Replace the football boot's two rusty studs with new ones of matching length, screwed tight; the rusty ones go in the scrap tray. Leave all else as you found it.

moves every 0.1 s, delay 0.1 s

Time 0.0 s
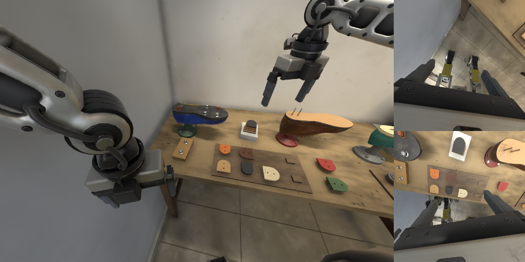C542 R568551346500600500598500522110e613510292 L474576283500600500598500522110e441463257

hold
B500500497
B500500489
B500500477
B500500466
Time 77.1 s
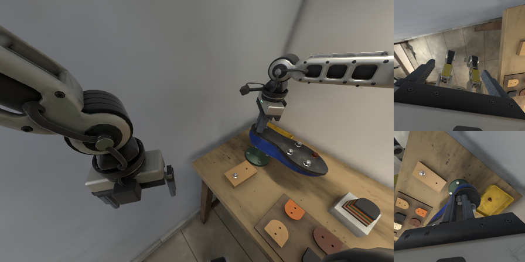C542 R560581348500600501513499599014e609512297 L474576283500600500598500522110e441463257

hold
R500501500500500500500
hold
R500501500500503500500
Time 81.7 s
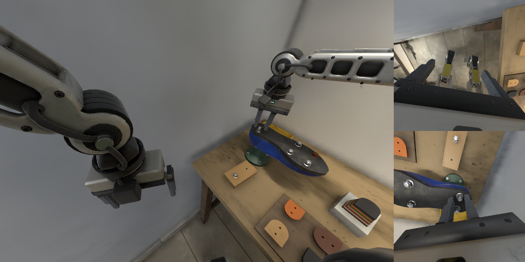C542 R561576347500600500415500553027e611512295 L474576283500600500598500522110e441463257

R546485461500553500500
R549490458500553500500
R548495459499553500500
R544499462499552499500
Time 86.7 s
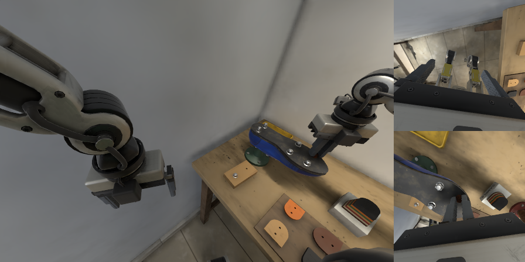C542 R594580319500600500599500487013e631533257 L474576283500600500598500522110e441463257

hold
hold
hold
R500500500500500500511
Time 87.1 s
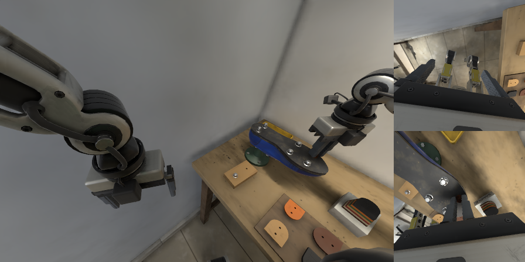C542 R594580319500600500600500508013e631533257 L474576283500600500598500522110e441463257

hold
hold
hold
R500500500500514500500
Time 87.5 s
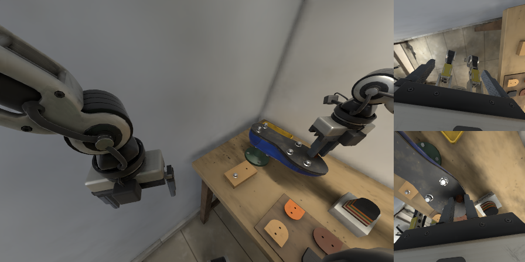C542 R594580319500600500600500508024e631533257 L474576283500600500598500522110e441463257

R500500500500537500500e499503501
R500500500500554500500
R500500500500560500500
R500501500500560500500
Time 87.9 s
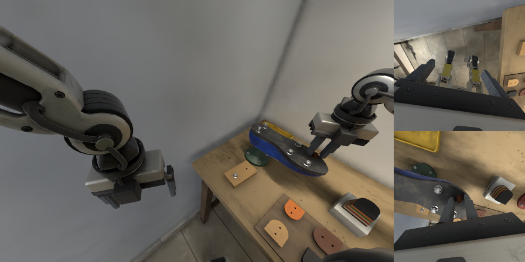C542 R594581319500600500588500452024e631534257 L474576283500600500598500522110e441463257

R500500500500560500500e499503501
R500500500500561500500
R500499500500561500500
R500500500500560499500
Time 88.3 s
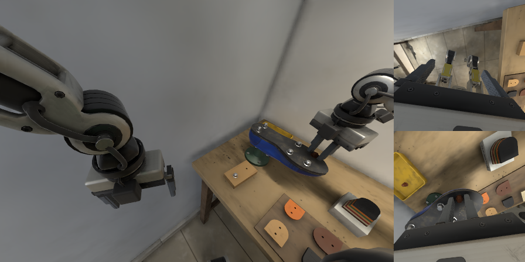C542 R594581319500600500518500402024e631534258 L474576283500600500598500522110e441463257

R500500500500560499500
R499500500501560500500e499503500
R499500500501560500500
R500500500500561500500
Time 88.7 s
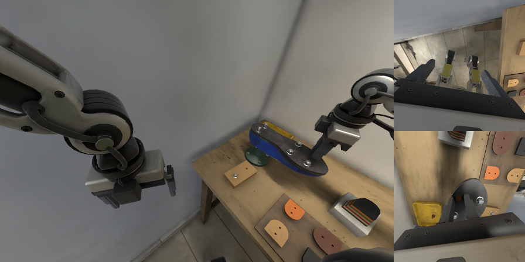C542 R594581319500600500435500424024e631534258 L474576283500600500598500522110e441463257

R500500500500561500500
R500500500500560500500
R500500500500560500500e500503499
R500500500500560500500
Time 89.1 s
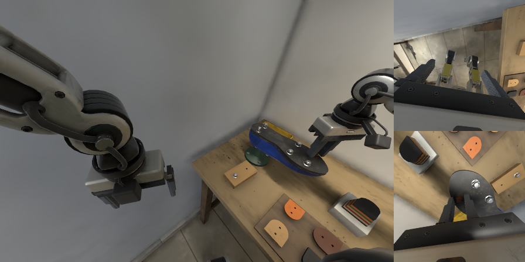C542 R594581319500600500400500504024e631533257 L474576283500600500598500522110e441463257

R500500500500560499500
R500500500500560499500
R500500500500561500500e500501499
R500500500500561500500
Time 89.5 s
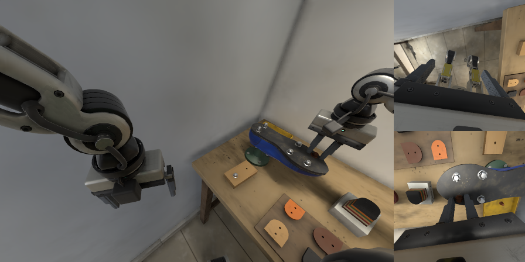C542 R594580319500600500440500580024e631533258 L474576283500600500598500522110e441463257

R500500500500560500500
R500500500500556500500e500502499
R500500500500550500500
R500500500500536500476
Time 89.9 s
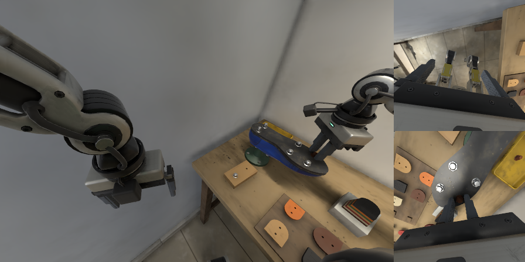C542 R594580319500600500521500598024e631534257 L474576283500600500598500522110e441463257

R500500500500517500500
R500500500
hold
R500500500500486500500
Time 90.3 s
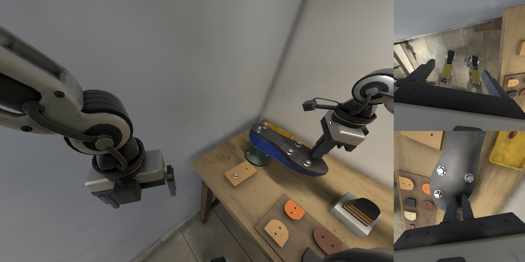C542 R594580319500600500543500590013e631534257 L474576283500600500598500522110e441463257

R500500500500463500500
R500500500500446500500e499503501
R500500500500441500500
R500500500500440500500
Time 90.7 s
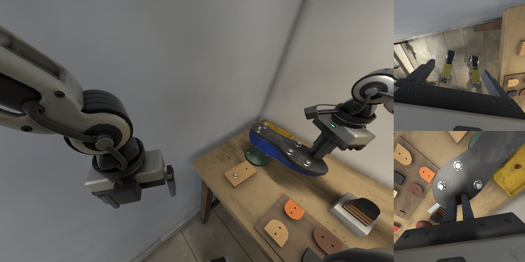C542 R594581319500600500487500599013e631534257 L474576283500600500598500522110e441463257

R500500500500439500500
R500500500500439500500
R500500500500440500500e500502499
R500500500500440500500
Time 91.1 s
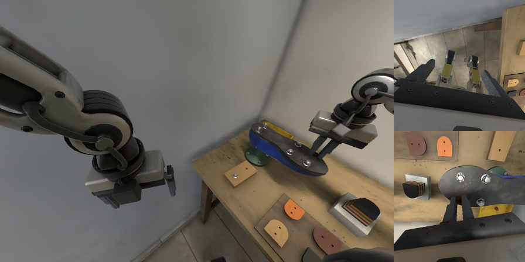C542 R594581319500600500415500552013e631533257 L474576283500600500598500522110e441463257

R500500500500439501500
R500500500500439500500
R499500500500440500500e500500500
R499500500499440500500
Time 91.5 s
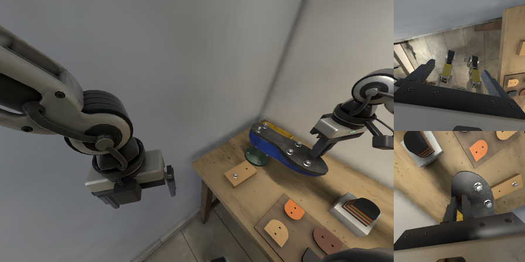C542 R594581319500600500406500466013e631533257 L474576283500600500598500522110e441463257

R500500500499440500500
R500500500499439501500e499503501
R499500500500439501500
R499500500500440500500
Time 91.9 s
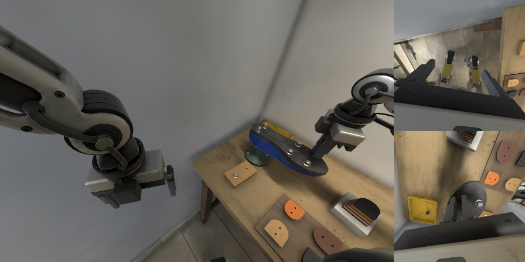C542 R595580319500600500468500405013e631534258 L474576283500600500598500522110e441463257

R499500500500440500500
R499500500499439500500
R499500500499439500500e500502500
R499500500499440501500
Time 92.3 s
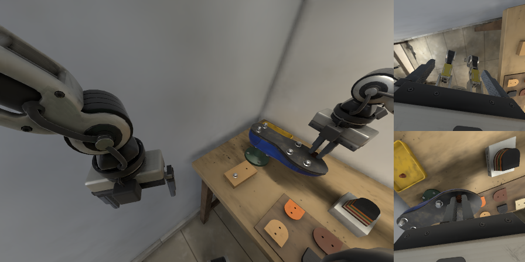C542 R594580319501600500553500416013e631533257 L474576283500600500598500522110e441463257

R499500500499440501500
R499500500500443500500
R500500500500450500500
R500500500499464500500
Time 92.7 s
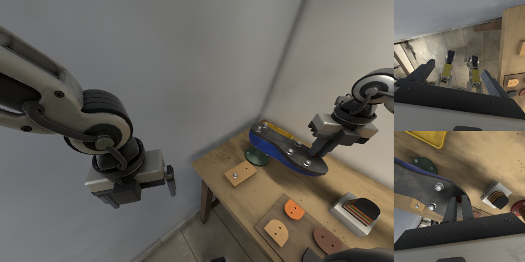C542 R594580319500600501599500484013e631533257 L474576283500600500598500522110e441463257

R500500500500483500500
hold
R500500500500500500500
hold
R500500500500500500511
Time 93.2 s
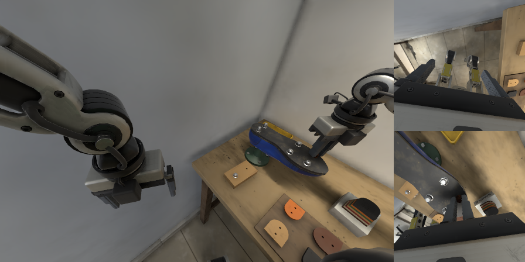C542 R594580319500600500600500508013e631533257 L474576283500600500598500522110e441463257

hold
hold
hold
R500500500500514500500
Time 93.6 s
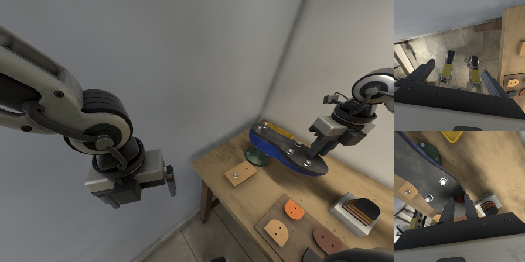C542 R594580319500600500600500508024e631533257 L474576283500600500598500522110e441463257

R500500500500537500500e500503499
R500500500500554500500
R500500500500560500500
R500500500500560500500
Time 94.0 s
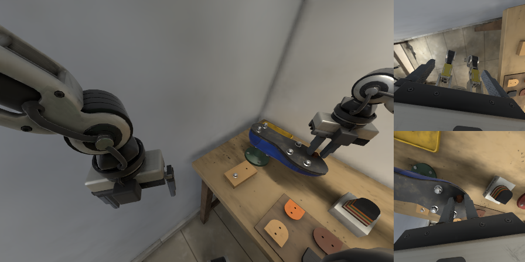C542 R594580319500600500588500452024e631534257 L474576283500600500598500522110e441463257

R500500500500560500500e500502499
R500500500500560500500
R500500500500561500500
R500500500500561499500
